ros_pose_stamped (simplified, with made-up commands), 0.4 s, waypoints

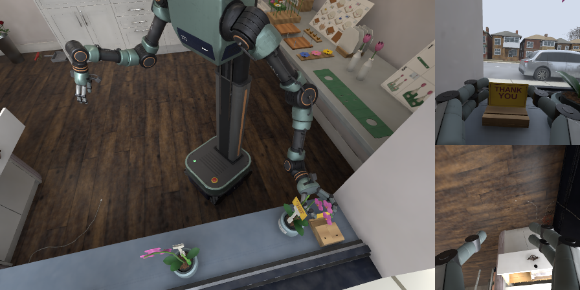R 550 -389 192, 24 -19 -95, 63 77 1, 72, tips 0 -45 146, 12 44 146, -12 44 147. L 137 747 70, 48 87 8, 87 -48 0, 64, tips 0 42 146, 12 -39 147, -12 -39 147. Base. Camera 629 691 844, -42 -47 -78, -74 67 -1
right_pose: {position: {x: 0.5496, y: -0.3885, z: 0.1916}, orientation: {x: 0.333, y: 0.930, z: -0.048, w: 0.145}}
right_gripper: {position: 0.0716}
right_thumb: {thumb_x: 0.0000, thumb_y: -0.0449, thumb_z: 0.1456}
right_index: {index_x: 0.0115, index_y: 0.0439, index_z: 0.1465}
right_middle: {middle_x: -0.0115, middle_y: 0.0437, middle_z: 0.1467}
left_pose: {position: {x: 0.1368, y: 0.7465, z: 0.0695}, orientation: {x: -0.584, y: -0.344, z: -0.633, w: 0.373}}
left_gripper: {position: 0.0638}
left_thumb: {thumb_x: 0.0000, thumb_y: 0.0421, thumb_z: 0.1459}
left_index: {index_x: 0.0115, index_y: -0.0388, index_z: 0.1466}
left_middle: {middle_x: -0.0115, middle_y: -0.0387, middle_z: 0.1468}
base: {forward: 0.0000, left: 0.0000, turn_left: 0.000}

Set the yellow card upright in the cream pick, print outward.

right_pose: {position: {x: 0.5498, y: -0.3887, z: 0.1914}, orientation: {x: 0.333, y: 0.931, z: -0.048, w: 0.144}}
right_gripper: {position: 0.0718}
right_thumb: {thumb_x: 0.0000, thumb_y: -0.0455, thumb_z: 0.1456}
right_index: {index_x: 0.0115, index_y: 0.0441, index_z: 0.1464}
right_middle: {middle_x: -0.0115, middle_y: 0.0440, middle_z: 0.1467}
left_pose: {position: {x: 0.1720, y: 0.6324, z: 0.0969}, orientation: {x: -0.587, y: -0.345, z: -0.631, w: 0.372}}
left_gripper: {position: 0.0606}
left_thumb: {thumb_x: 0.0000, thumb_y: 0.0392, thumb_z: 0.1458}
left_index: {index_x: 0.0115, index_y: -0.0376, index_z: 0.1466}
left_middle: {middle_x: -0.0115, middle_y: -0.0376, middle_z: 0.1468}
base: {forward: 0.0001, left: -0.0001, turn_left: 0.000}
